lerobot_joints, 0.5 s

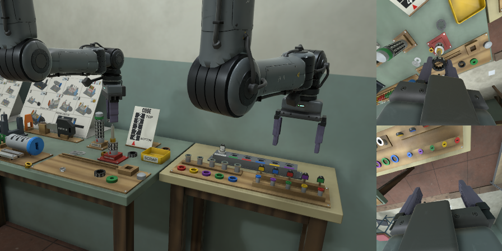R joints -4 -2 16 103 -2 -98 -14, 394 -345 993, 0 0 -100, 0 -100 0, 94. L joints -2 -1 9 95 -14 -93 -33, 419 286 961, 0 0 -100, -61 -79 0, 35. Torso joints 677. Base. Camera -416 -399 1244, 87 40 -27, 43 -90 5
{"right_j1.pos": -4.0, "right_j2.pos": -1.5, "right_j3.pos": 16.3, "right_j4.pos": 102.8, "right_j5.pos": -2.3, "right_j6.pos": -98.5, "right_j7.pos": -14.1, "right_grip.pos": 100, "left_j1.pos": -1.9, "left_j2.pos": -1.1, "left_j3.pos": 9.5, "left_j4.pos": 95.4, "left_j5.pos": -13.8, "left_j6.pos": -93.1, "left_j7.pos": -33.2, "left_grip.pos": 37, "t1.pos": 677.4, "forward.pos": 0.0, "left.pos": 0.0, "turn_left.pos": 0.0}

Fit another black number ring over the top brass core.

{"right_j1.pos": -4.0, "right_j2.pos": -1.5, "right_j3.pos": 16.3, "right_j4.pos": 102.8, "right_j5.pos": -2.3, "right_j6.pos": -98.5, "right_j7.pos": -14.1, "right_grip.pos": 100, "left_j1.pos": -1.5, "left_j2.pos": 0.5, "left_j3.pos": 7.9, "left_j4.pos": 88.6, "left_j5.pos": -13.2, "left_j6.pos": -86.9, "left_j7.pos": -32.2, "left_grip.pos": 26, "t1.pos": 677.4, "forward.pos": 0.0, "left.pos": 0.1, "turn_left.pos": 0.0}
